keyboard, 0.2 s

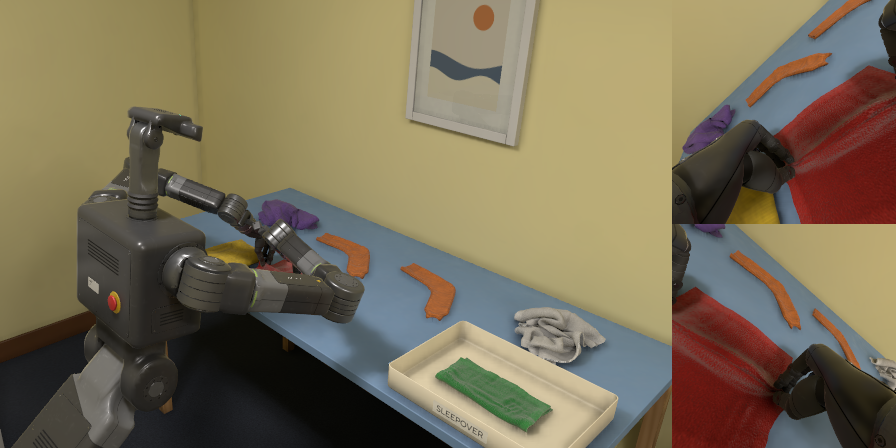R -56 903 1625, 0 100 0, 76 0 65, 0, tips 15 35 124, 21 50 126, 5 49 126, -13 47 122, -27 49 109. L -188 903 1781, 0 100 0, -76 0 -65, 1, tips 15 -36 125, 21 -53 126, 3 -52 126, -13 -47 122, -28 -49 109. Base. Camera 1721, 1 40 92, 100 -3 0

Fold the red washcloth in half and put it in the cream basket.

R> r17 L> a1 r17 x1
